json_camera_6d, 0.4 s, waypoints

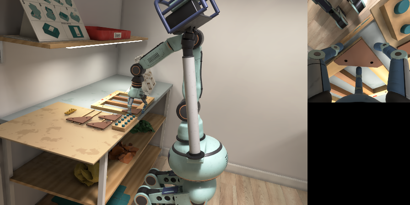R -116 50 1461, -11 95 30, -99 -8 -13, 86, tips 0 -50 147, 43 25 147, -45 27 147. Base. Camera 534, 12 -95 -31
{"arm": {"position": [-0.116, 0.050, 1.461], "rotation": [0.095, 0.316, -0.944, -0.989, -0.079, -0.126], "gripper": 0.086, "thumb": [0.000, -0.050, 0.147], "index": [0.043, 0.025, 0.147], "middle": [-0.045, 0.027, 0.147]}, "base": [0.000, 0.000, 0.000]}

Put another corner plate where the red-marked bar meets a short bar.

{"arm": {"position": [-0.116, 0.048, 1.460], "rotation": [0.095, 0.316, -0.944, -0.989, -0.079, -0.126], "gripper": 0.093, "thumb": [0.000, -0.054, 0.146], "index": [0.048, 0.027, 0.146], "middle": [-0.047, 0.027, 0.147]}, "base": [0.000, 0.000, 0.000]}
